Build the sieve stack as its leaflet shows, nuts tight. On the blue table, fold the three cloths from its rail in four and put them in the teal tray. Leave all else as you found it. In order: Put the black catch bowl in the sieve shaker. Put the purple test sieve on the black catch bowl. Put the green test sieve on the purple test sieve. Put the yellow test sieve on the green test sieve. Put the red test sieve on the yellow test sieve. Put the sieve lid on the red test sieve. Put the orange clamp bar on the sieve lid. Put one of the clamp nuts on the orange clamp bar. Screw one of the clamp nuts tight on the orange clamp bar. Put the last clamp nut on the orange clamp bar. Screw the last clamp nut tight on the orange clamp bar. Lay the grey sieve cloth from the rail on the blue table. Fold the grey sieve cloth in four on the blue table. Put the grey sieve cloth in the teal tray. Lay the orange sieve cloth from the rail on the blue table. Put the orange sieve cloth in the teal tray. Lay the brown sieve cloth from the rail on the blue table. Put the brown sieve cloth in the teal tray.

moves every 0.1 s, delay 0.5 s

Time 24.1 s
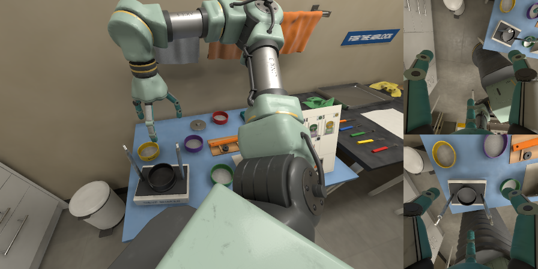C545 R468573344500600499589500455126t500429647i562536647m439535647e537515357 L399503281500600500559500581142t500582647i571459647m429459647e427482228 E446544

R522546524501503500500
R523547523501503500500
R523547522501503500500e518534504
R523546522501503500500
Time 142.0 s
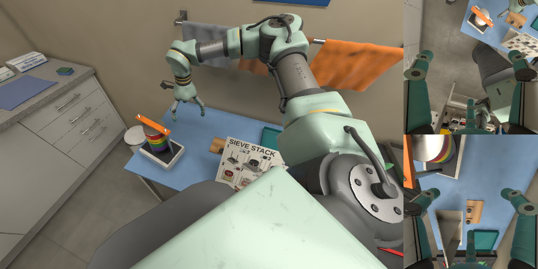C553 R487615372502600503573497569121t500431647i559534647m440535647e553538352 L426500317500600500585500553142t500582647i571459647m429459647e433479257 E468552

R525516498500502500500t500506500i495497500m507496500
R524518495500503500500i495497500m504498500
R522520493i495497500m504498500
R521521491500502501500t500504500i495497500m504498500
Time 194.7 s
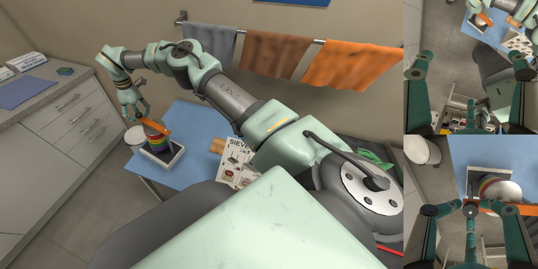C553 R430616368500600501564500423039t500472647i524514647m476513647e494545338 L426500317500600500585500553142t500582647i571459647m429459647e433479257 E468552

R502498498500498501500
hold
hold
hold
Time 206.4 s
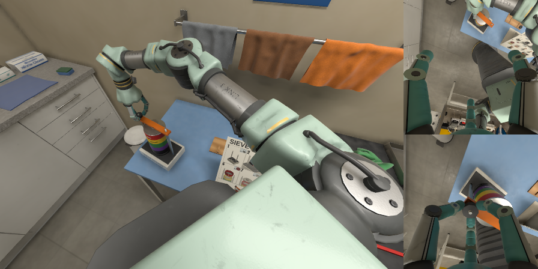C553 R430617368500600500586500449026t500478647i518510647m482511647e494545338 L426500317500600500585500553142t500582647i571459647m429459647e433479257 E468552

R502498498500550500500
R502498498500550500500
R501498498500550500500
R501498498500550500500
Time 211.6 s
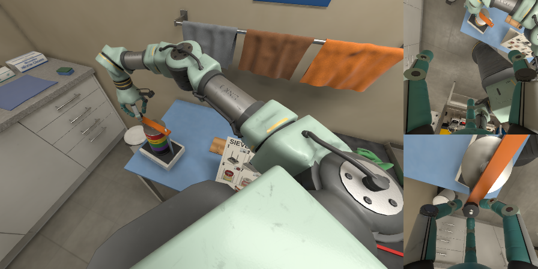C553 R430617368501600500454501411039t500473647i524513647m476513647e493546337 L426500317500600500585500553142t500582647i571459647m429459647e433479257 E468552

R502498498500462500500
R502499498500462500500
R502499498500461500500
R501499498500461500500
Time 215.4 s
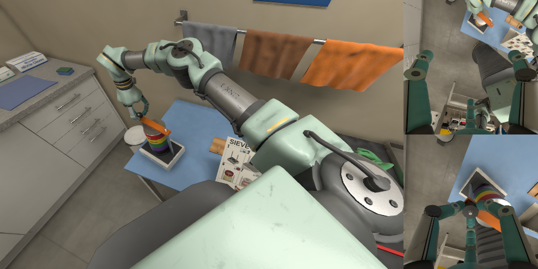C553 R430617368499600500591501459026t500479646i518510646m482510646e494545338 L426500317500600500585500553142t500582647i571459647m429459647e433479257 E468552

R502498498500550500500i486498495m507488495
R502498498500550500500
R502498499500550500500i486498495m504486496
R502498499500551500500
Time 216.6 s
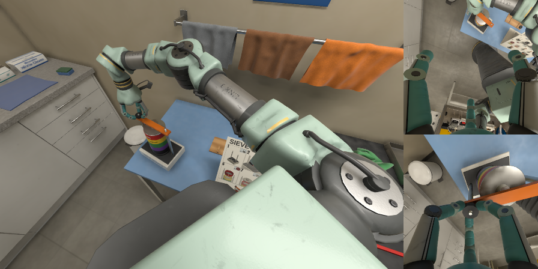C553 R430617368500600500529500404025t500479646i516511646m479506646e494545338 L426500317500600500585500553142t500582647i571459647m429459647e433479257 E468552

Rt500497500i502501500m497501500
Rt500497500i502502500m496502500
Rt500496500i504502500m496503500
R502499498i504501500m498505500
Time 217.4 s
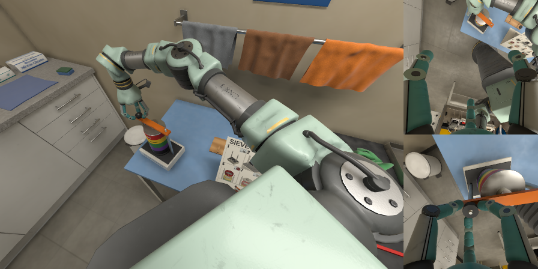C553 R430617368500600500529500404034t500474646i520513647m475508647e494545338 L426500317500600500585500553142t500582647i571459647m429459647e433479257 E468552

hold
hold
R501499498500493500500
R501499498500481500500
R501499498500469500500
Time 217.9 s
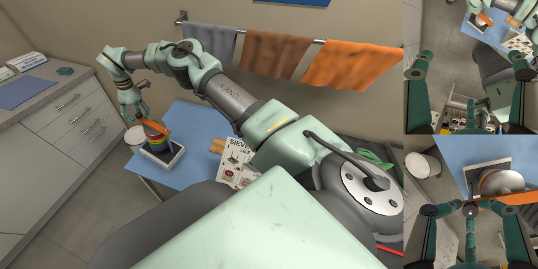C553 R430617368500600500529500404038t500473646i523514647m476513647e494545338 L426500317500600500585500553142t500582647i571459647m429459647e433479257 E468552

R501498498500463500500
R500498498500462500500
R500498498500462500500
R500499498500462500500
R501499498500461501500
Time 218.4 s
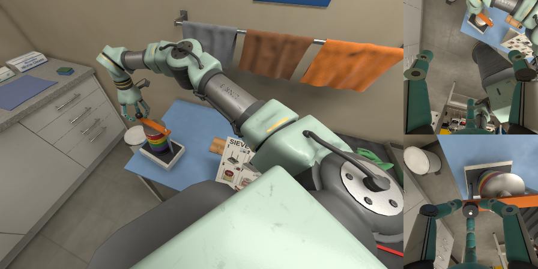C553 R430617368500600500546500411039t500473646i523514647m476513647e494545338 L426500317500600500585500553142t500582647i571459647m429459647e433479257 E468552

R502499498500461501500
R502498498500468500500
R502498498501481500500
hold
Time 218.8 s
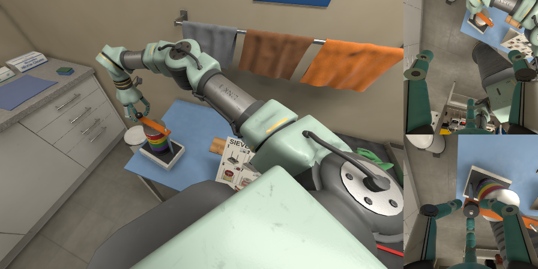C553 R430617368500600500580500441039t500473646i523514647m476513647e493545337 L426500317500600500585500553142t500582647i571459647m429459647e433479257 E468552

hold
R501499498500500500500
hold
hold
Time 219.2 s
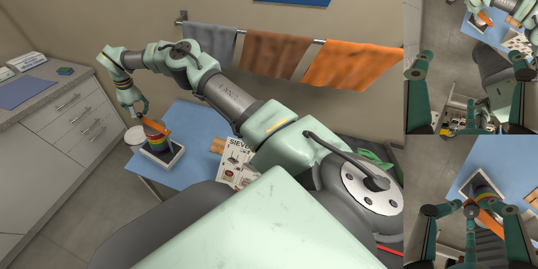C553 R430617368500600500597500476039t500473646i523514647m476513647e493545337 L426500317500600500585500553142t500582647i571459647m429459647e433479257 E468552

hold
Rt500504500i497498500m504498500
Rt500505500i496497500m505498500
Rm505498500
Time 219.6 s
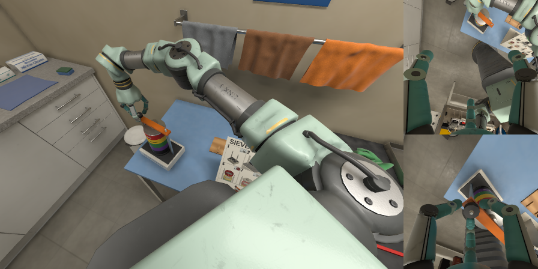C553 R430617368500600500597500477039t500473646i523514647m476513647e493545337 L426500317500600500585500553142t500582647i571459647m429459647e433479257 E468552

Rt500505500i496497500m505497500
Rt500505500i500500499m501500500
Rt500505500i500500499
Rt500501500i497499499m504498499
Rt500504498i492496498m508495497
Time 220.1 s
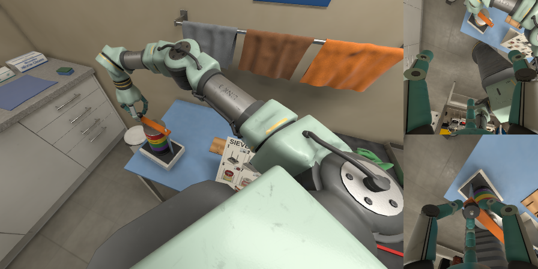C553 R430617368500600500597500477032t500477646i521512647m479512647e493545337 L426500317500600500585500553142t500582647i571459647m429459647e433479257 E468552

Rt500507496i488493495m512493494
Rt500508496i487493494m513492493
Rm513493494
hold
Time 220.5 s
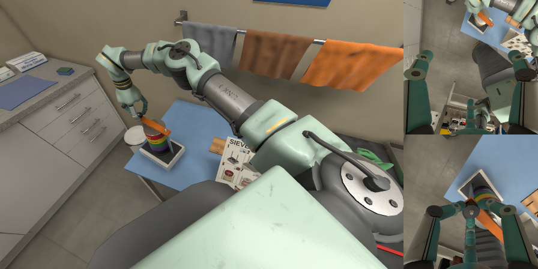C553 R430617368500600500597500477029t500481647i522512647m480512647e493545337 L426500317500600500585500553142t500582647i571459647m429459647e433479257 E468552

Ri488494495
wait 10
R501498498500502500500
R501498498500507500500
R501498498500511500500
R502498498500513500500
R502498498500513500500
R502498498500514500500t500507497i486495495m511491494
R502498498500514500500
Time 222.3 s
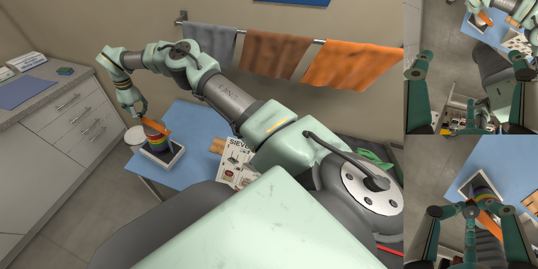C553 R430617368500600500597500476026t500481646i520511646m481511647e493545337 L426500317500600500585500553142t500582647i571459647m429459647e433479257 E468552

R502498498500514500500
R502498498501514500500i485498495m510489495
R502498499501512500500
R502498499500509500500
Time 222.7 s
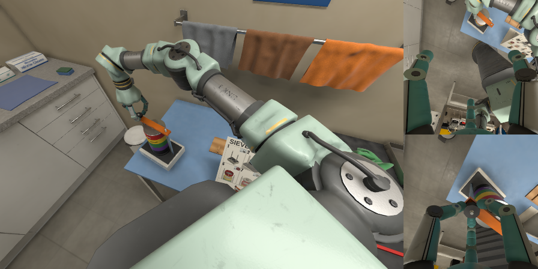C553 R430617368500600500593500462026t500481646i521509646m483512647e493545337 L426500317500600500585500553142t500582647i571459647m429459647e433479257 E468552

R502499499500507501500i484498494m509492495
R502499498500505501500
R502499498500505500500
R502498498500505500500
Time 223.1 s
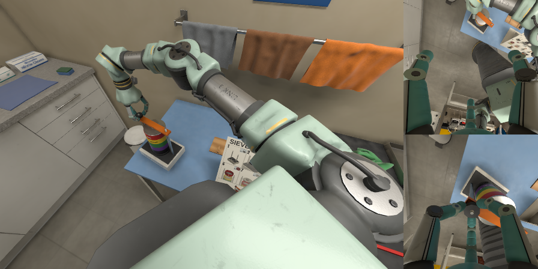C553 R430617368500600500585500447025t500481646i521509647m483510646e493545337 L426500317500600500585500553142t500582647i571459647m429459647e433479257 E468552

R502499498500505500500
R502498498500505500500
R502499498500505500500
R502499498500505500500i484499494
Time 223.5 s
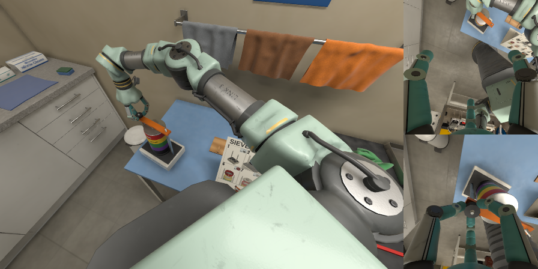C553 R430617368499600500581501441025t500481646i521509647m483510646e494545337 L426500317500600500585500553142t500582647i571459647m429459647e433479257 E468552

R502499498500505500500
R502498498500505500500
R502498498500505500500
R502498498500505500500
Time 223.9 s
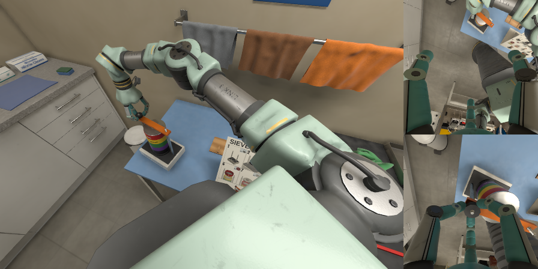C553 R430617368499600500577500437025t500481646i521509647m483510646e493545337 L426500317500600500585500553142t500582647i571459647m429459647e433479257 E468552

R502499498500505500500i483500494m508491496
R502499498500506500500
R502499497500505500500
R502499497500505500500
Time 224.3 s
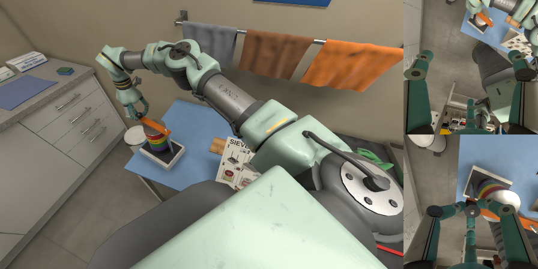C553 R430617368499600500574500433025t500481646i521509647m483510646e493545337 L426500317500600500585500553142t500582647i571459647m429459647e433479257 E468552

R502498498500498500500
Rt501508497i484501494m508489495
hold
hold
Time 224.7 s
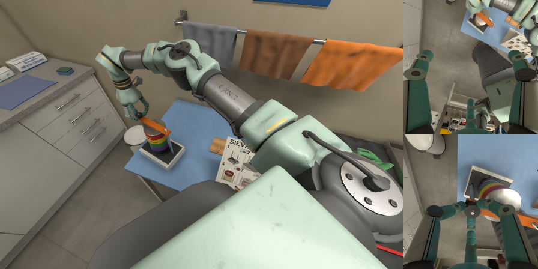C553 R430617368500600500570500429025t500481646i520509647m483511647e493546337 L426500317500600500585500553142t500582647i571459647m429459647e433479257 E468552

hold
R502498498500500500500t500504498i493499497m505495497
Rt500501500i500499500m501500500
Rt500499500i501501500m499501500
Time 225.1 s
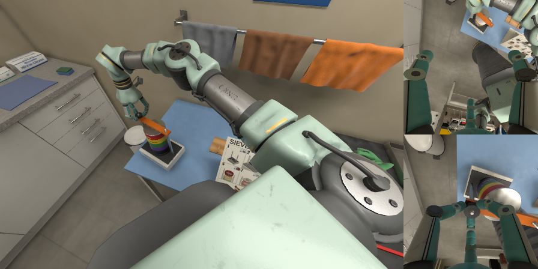C553 R430617368500600500571500429025t500481646i519510646m482510647e493546337 L426500317500600500585500553142t500582647i571459647m429459647e433479257 E468552

Rt500497500i502502500m498501500
Rt500496500i503502500m497501500
Rt500494500i504503500m495502500
R501499498i502502500
Rm498502499
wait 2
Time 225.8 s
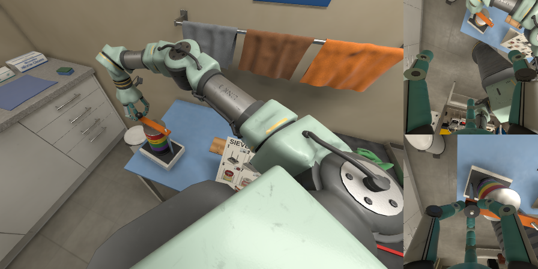C553 R430617368500600500571500430030t500478647i522511647m480512647e493546337 L426500317500600500585500553142t500582647i571459647m429459647e433479257 E468552

hold
hold
R502499498500495500500
R503499498500485500500
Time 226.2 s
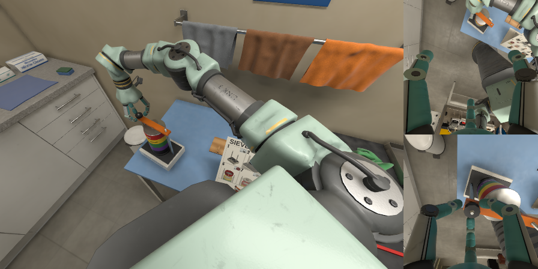C553 R430617368500600500571500430039t500473647i524513647m476514647e493546337 L426500317500600500585500553142t500582647i571459647m429459647e433479257 E468552

R503499498500475500500
R502498498500470500500
R502498498500469500500
R502498497500469500500
R502499498500475500500
R502499498501485500500
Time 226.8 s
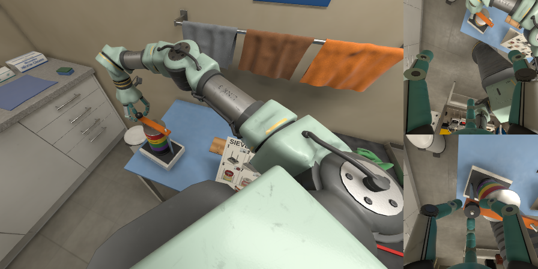C553 R430617368500600499578500437039t500473647i524513647m476514646e493546337 L426500317500600500585500553142t500582647i571459647m429459647e433479257 E468552

hold
hold
hold
hold
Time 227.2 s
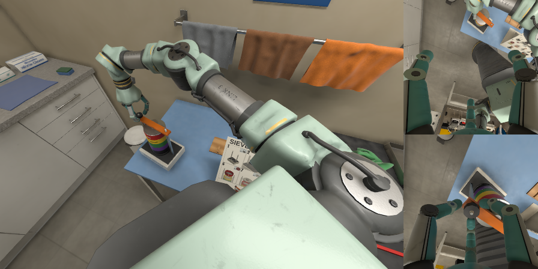C553 R430617368500600499595500469039t500473647i524513647m476514646e493545337 L426500317500600500585500553142t500582647i571459647m429459647e433479257 E468552

R501498498
hold
hold
hold
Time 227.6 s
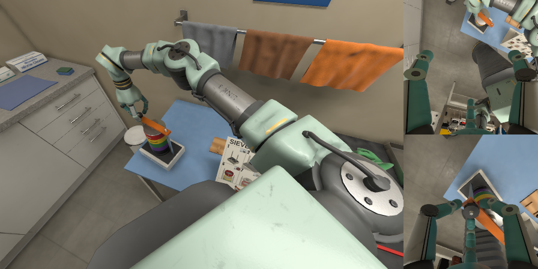C553 R430617368500600500597500478039t500473647i524513647m476514646e493545337 L426500317500600500585500553142t500582647i571459647m429459647e433479257 E468552

Rt500504500i496498500m503498500
Rt500505500i495498500m504497500
Rt500505500i495498500
Rt500505500i495498500m504497500
Rt500505500i499500500m500499500
Rt500505500m499500500
Rt500503498i494497497m505497498
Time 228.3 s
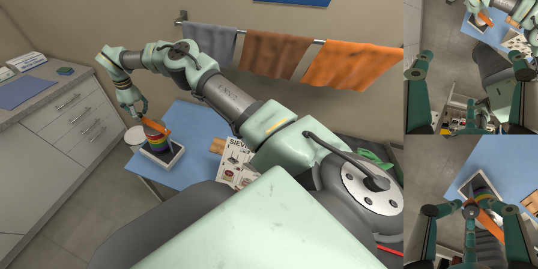C553 R430617368500600500597500478035t500475647i522512647m477513646e493545337 L426500317500600500585500553142t500582647i571459647m429459647e433479257 E468552

Rt500510495i485491493m515492494
Rt500516491i477487487m523487488
Rt500518491i475486485m524486486
hold
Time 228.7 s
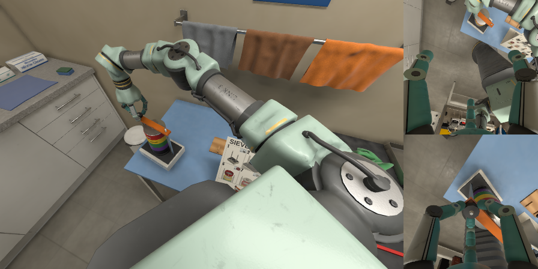C553 R430617368500600500597500478029t500481647i520512647m479512647e493545337 L426500317500600500585500553142t500582647i571459647m429459647e433479257 E468552

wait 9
R502498498500502501500
R502498498500507501500
R502498498500511500500
R502498498500513500500
R502498498500513500500
R502498498500514500500
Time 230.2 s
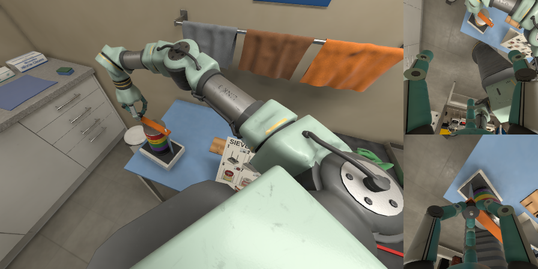C553 R430617368500600500597500478024t500482646i518509646m481511646e493545337 L426500317500600500585500553142t500582647i571459647m429459647e433479257 E468552

R502498498500512500500i473491486m521483487
R502498498500510500500
R502498498500507500500i472494486m519481487
R502498498500506500500
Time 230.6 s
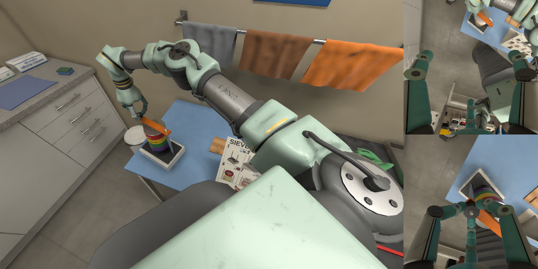C553 R430617368500600500594500466024t500482646i520507646m482513646e493545337 L426500317500600500585500553142t500582647i571459647m429459647e433479257 E468552

R502498498500499500500i471495485m518480487
hold
Ri470496485m518479487
hold
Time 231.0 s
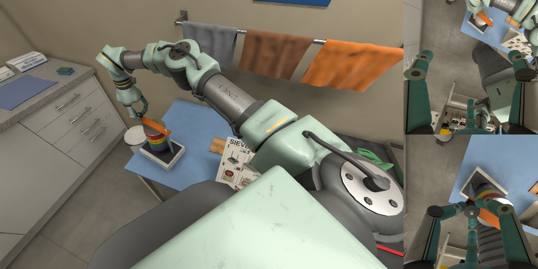C553 R430617368500600499589500454025t500482646i521506646m484514646e493545337 L426500317500600500585500553142t500582647i571459647m429459647e433479257 E468552

hold
Rt500512494i481494491m514488492
Rt500503499i495499499m503497499
Rt500499500i501500500m499500500
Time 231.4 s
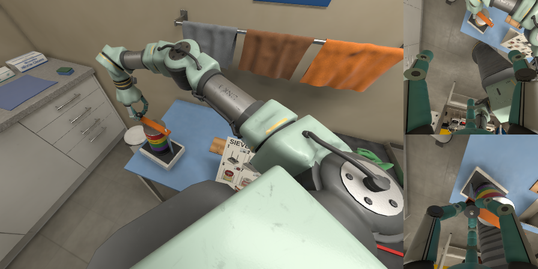C553 R430617368500600499589500455025t500482646i521506646m483514646e493545337 L426500317500600500585500553142t500582647i571459647m429459647e433479257 E468552

R502499498t500498500i501502500m498501500
Rt500497500i502502500m497501500
Rt500494500i503504500m495502500
Rt500493500i502505500m495500500
Rt500495500i501504500m497499500
Rt500498500i499503500m499498500
hold
Rm500499500
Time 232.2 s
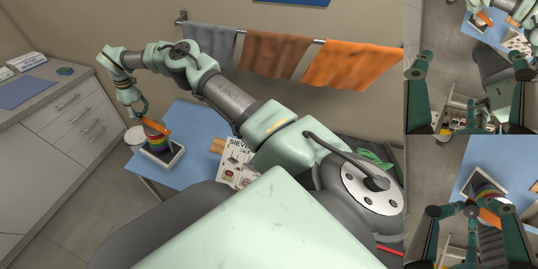C553 R430617368500600499589500455033t500477646i524509647m479516647e493546337 L426500317500600500585500553142t500582647i571459647m429459647e433479257 E468552

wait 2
Rt500506500i494497500m505497500
Rt500512500i489494500m510494500
Rt500512500i489494500m511493500
Rt500504500i497499499m504497499
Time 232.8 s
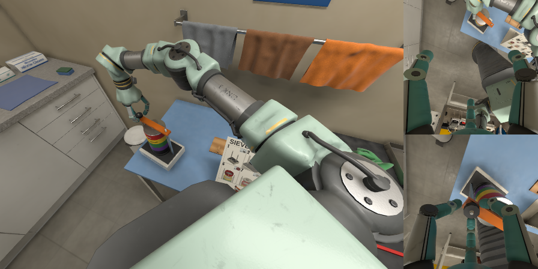C553 R430617368500600499589500454039t500472646i524513647m476514647e493546337 L426500317500600500585500553142t500582647i571459647m429459647e433479257 E468552

Rt500506495i487493492m512493492
Rt500516490i476486483m523487484
Ri476487485
Rt500515492m522489487
Ri478487487m522490488
